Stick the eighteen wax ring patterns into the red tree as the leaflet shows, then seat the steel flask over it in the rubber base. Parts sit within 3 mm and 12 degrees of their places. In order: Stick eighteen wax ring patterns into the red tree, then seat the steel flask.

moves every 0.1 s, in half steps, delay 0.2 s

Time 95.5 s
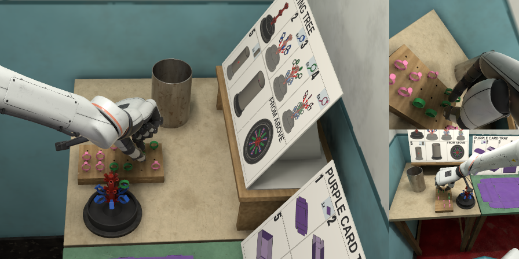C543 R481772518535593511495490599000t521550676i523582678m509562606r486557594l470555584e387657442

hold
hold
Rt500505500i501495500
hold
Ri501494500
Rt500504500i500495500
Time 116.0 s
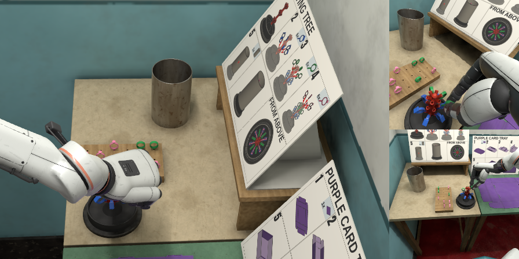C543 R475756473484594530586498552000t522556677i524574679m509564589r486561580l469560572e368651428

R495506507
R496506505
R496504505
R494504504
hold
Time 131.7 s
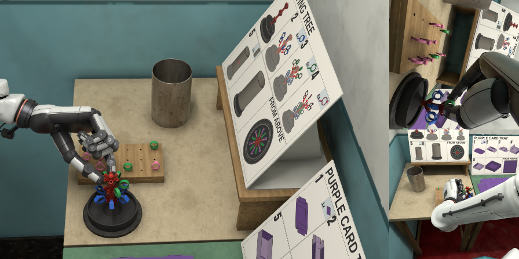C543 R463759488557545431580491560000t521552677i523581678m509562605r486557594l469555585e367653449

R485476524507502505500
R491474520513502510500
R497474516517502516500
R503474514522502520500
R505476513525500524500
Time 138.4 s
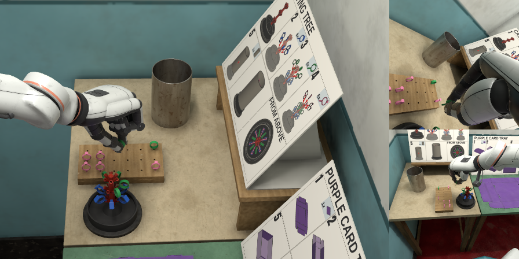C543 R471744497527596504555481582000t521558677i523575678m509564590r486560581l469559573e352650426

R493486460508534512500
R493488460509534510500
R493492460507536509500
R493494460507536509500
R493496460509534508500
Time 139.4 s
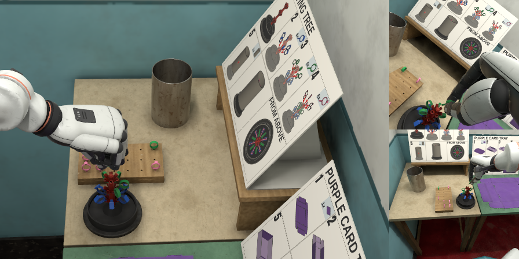C543 R467739477513598512595484525000t521558677i523575678m509564590r486561580l469559573e336652420

R493516466508536508500
R493518471508536506500
R491520475508536506500
R492522479508536506500
R489524485510536507500
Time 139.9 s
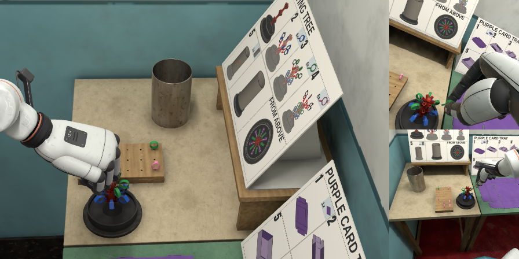C543 R465742468511598519599490490000t521558677i523575678m509564590r486561580l469559573e333653419

R491526492511536505500
R493530497510536502500
R499532508508526501500
R506534522504512500500
R509530525
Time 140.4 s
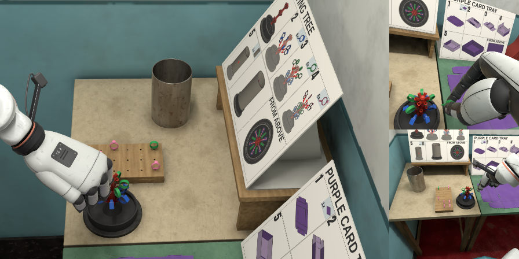C543 R463749465515596525590497457000t521558677i523575678m509564590r486561580l469559573e334653417

R507520518497500501500t501506498i501494498
R505510509t501505498i501495498r499500500
Rt500504499i500497499m500499502r500499502l501499502
R500500500m500499504r500498504l501498503
Rm500499505r500498504l501498503
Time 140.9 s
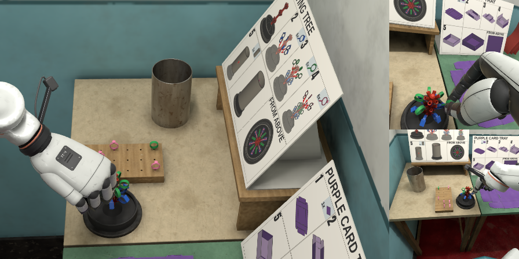C543 R464755470517595525588497452000t522557677i523575678m509564590r486561580l469559573e342651420

Rm500499504r500499503l501499503
hold
hold
R500500500
hold
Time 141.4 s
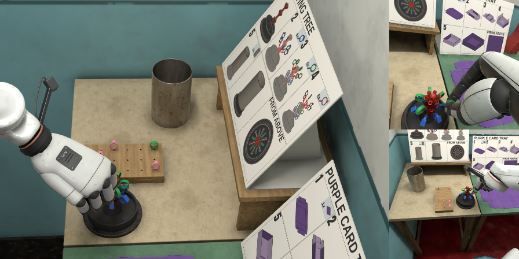C543 R465755470517595525588497452000t521558677i523576678m509562596r486559585l469557577e342651420

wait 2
R498500504505500498500
R497502507510502496500
R497504507
R499506506
R504506506
R504506506
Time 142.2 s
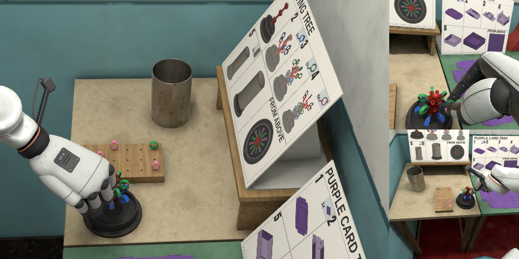C543 R464756472519594529587498451000t521558677i523576678m509562596r486559585l469557577e341651419

R502504505
R502506505
R502506505
R502504505
R501502503
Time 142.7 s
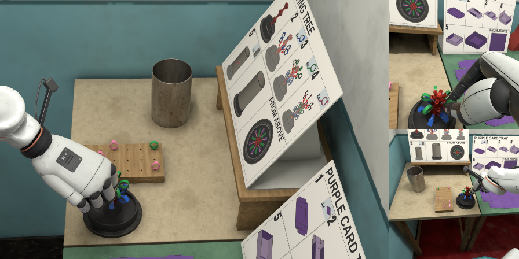C543 R465758474519594529587498451000t521558677i523576678m509562596r486559585l469557577e344651421

hold
hold
Rt501502499i500498499
Rt500499500i500499500
Ri500501500
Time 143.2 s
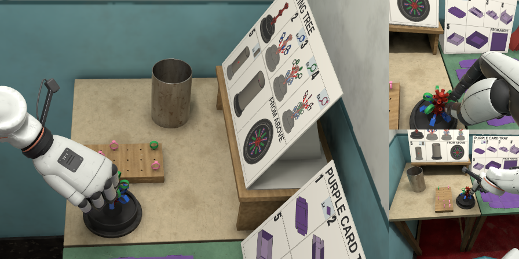C543 R465758474519594529587498451000t521558677i523576678m509562596r486559585l469557577e345651421

Rt500498500i500502500
Rt500498500i500503500
Rt500497500i499503500
Rt500495500i499504500m500500503r500500503l500500502
Rr500498504
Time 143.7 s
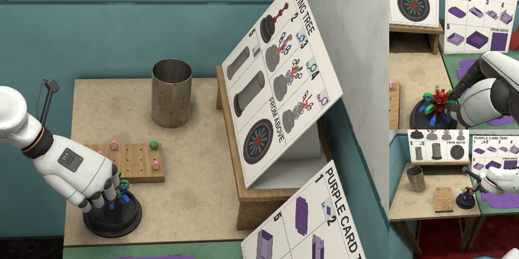C543 R465758474519594529587498451000t521555677i523578678m509562596r486559585l469557577e345651421

Ri500503500m500500503r500498506l500500502
Rt501499500m500500503l500500502
Rm500500503r500500503l500500502
Rm500500503r500500503l500500502
Rm500500503l501500502
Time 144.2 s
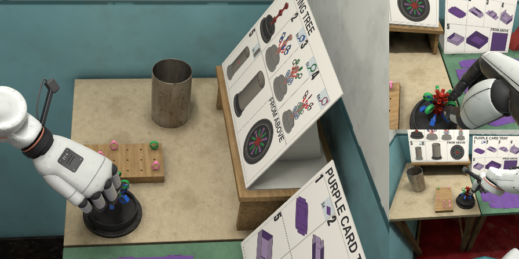C543 R465758474519594529587498451000t521551677i523582678m509562601r486557591l469557581e345651421

hold
Rm500500502l501499501
R498498495l500499501
R494498484l500499501
R491492476l500499501
R487484470
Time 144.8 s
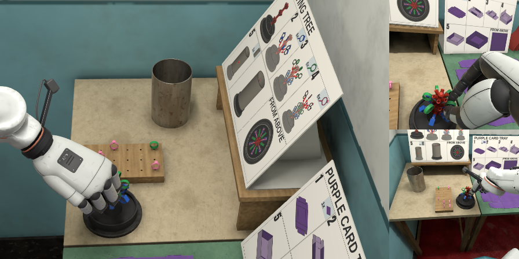C543 R465758474519594529587498451000t521551677i523582678m509562605r486557594l469556583e344651421

R488476471497492501500l501500501
R492470479491478501500
R499466491487468501500
R503466503487464501500
R506468518487464499500
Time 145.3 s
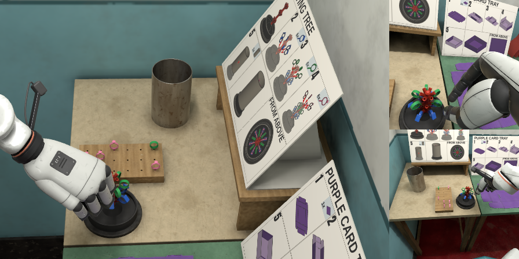C543 R462753467516595527592496461000t521551677i523582678m509562605r486557594l470556585e335653418

R506468527488464497500
R507472534491462496500
R509478541491464496500
R511482546491464496500
R512488553492464494500
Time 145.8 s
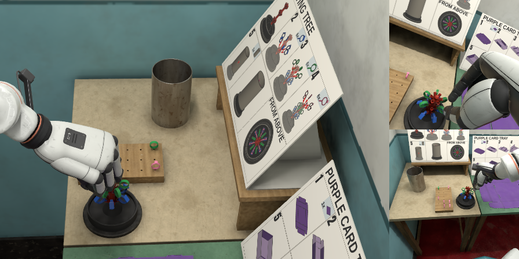C543 R463745473509598520600492496000t521551677i523582678m509562605r486557594l470556585e334653419

R513492556492464494500
R514496558492464494500
R518500560494464493500
R518504560494464493500
R520506561492462492500
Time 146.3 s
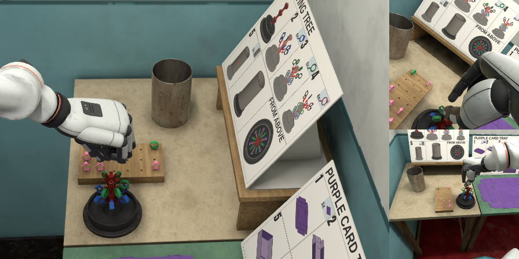C543 R467742488508599513595489530000t521551677i523582678m509562605r486557594l470556585e343651422

R519510558492464492500
R520514556492464492500
R520516554495464491500
R523518553495464491500
R523520549493466491500
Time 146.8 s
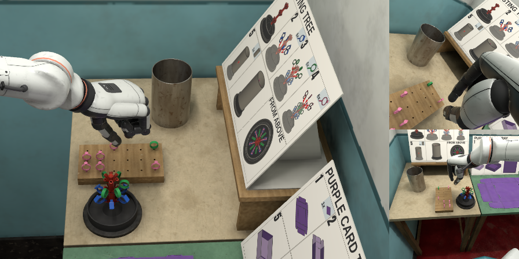C543 R473745504511599506577487562000t521551677i523582678m509562605r486557594l470556585e357650428

R522522546494466489500
R521522544494466489500
R521524542494464489500
R520524539496464490500
R518526534496464490500
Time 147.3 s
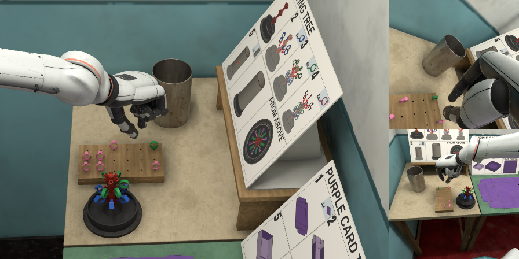C543 R481750516519598503551488585000t521551677i523582678m509562605r486557594l470556585e371652436

R518526529496464490500
R516526524497466488500
R514526519497466488500
R509526515497464488500
R507526509498464488500
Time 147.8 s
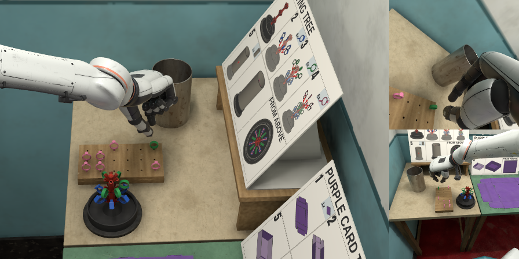C543 R487757525529596505518489598000t521551677i523582678m509562605r486557594l470556585e383656443

R504526506500472489500
R502522501
R498516499
hold
hold
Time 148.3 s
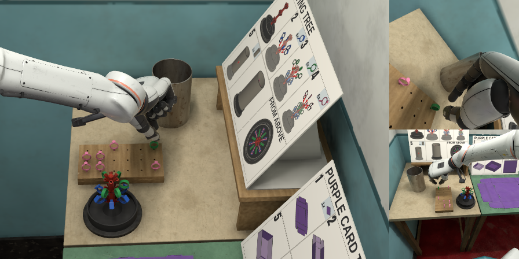C543 R489764528535593511495491599000t521551677i523582678m509562605r486557594l470556585e391659446

R499498497
hold
hold
hold
R496498498
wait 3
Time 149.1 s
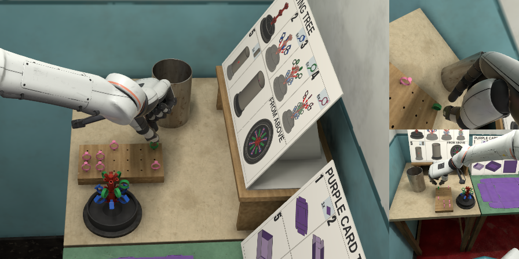C543 R488765528535593511495490599000t521551677i523582678m509562605r486557594l470556585e391659446

R502512496
R502524494
R502532494
R499526497
R499522497
R499516497
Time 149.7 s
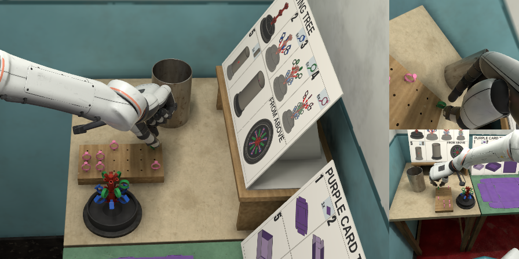C543 R489769527535593511495490599000t521551677i523582678m509562605r486557594l470556585e393660447

R499508497
hold
hold
hold
R498498499t500503500i500498500
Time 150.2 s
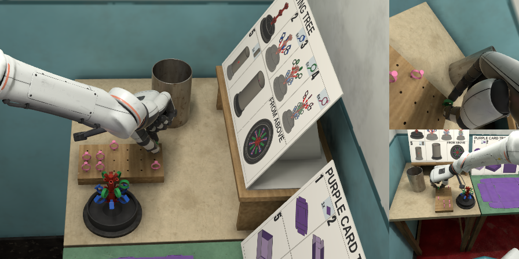C543 R489773527535593511495490599000t521551677i523582678m509562605r486557594l470556585e395661448

Rt500505500i500496500
Rt500505500i500496500
Rt500505500i500495500
Rt500504500i501495500
R499492497t500504500i501495500
R499486497t500503499i501496499r500500499l500500499
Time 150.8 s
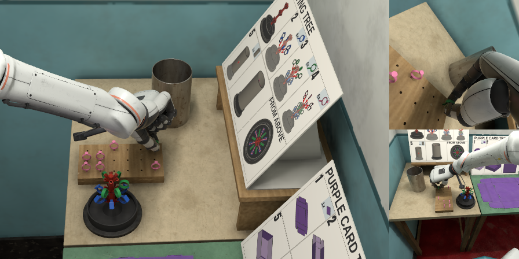C543 R489773527535593511495490599000t522557677i523578678m509562605r486557594l470556585e394661448

R500474500t500505498i500495498m500500495r500500496l500500496
R500466500t501508498i501494498
R498456499i501493498m500500495r500500496l501501496
R497450497499502502500m500500496r500500496l501501496
R495450496500514504500m500500496r500500496
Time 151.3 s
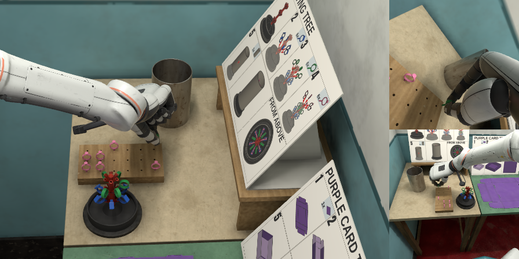C543 R489767527535593511495490599000t521558677i523576679m509562600r486557590l470556581e393660447

R492458494501526507500m500500496r500501496l500501497
R489466491501532507500t501508497m500500496r499501496l500501497
R487470486501536507500t501509497i501491497m500500496l500501497
R484472482502538510500m500501496r499501497l500501497
R484474482503536508500m500501497r500501497
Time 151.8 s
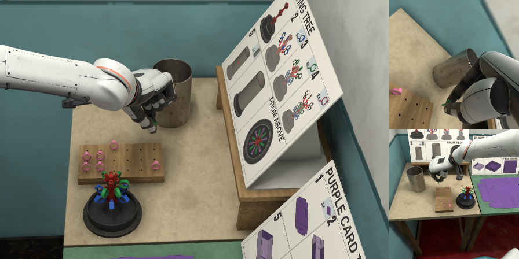C543 R487756525531595505516490598000t521558677i523576679m509563594r486557584l470558576e385656444

R485476478503536508500m500501497r500502498l500501498
R484478476503536508500
R487478475505536509500r500502499
R486480472505536509500
R487482470505536509500r499502499
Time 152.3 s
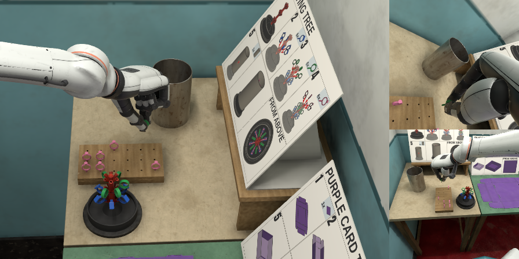C543 R483750520523597499549489586000t521558677i523576679m509564589r486559581l469559573e375653439

R488484471505536509500
R488486471508536508500
R487488470508536506500
R486488472507536505500
R486490472507536503500
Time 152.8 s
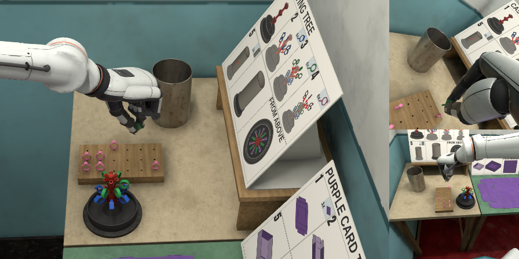C543 R479746512515599501576488563000t521558677i523576679m509564589r485561580l469559572e367651435

R485494474507536503500
R484494476507538503500
R483496478508536501500
R481498479506536501500
R480498481506538501500
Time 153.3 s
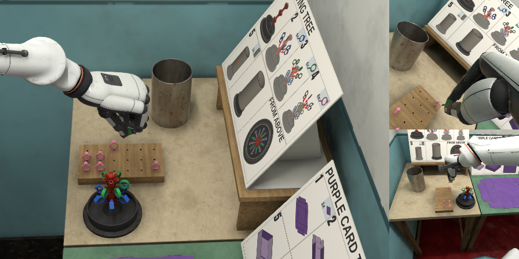C543 R475744506513599505594486532000t521558677i523576679m509564589r485561580l469559572e359650430

R483498480507538499500
R483500480507536499500
R482500481506536501500
R483500480506538501500
R483500478506538501500
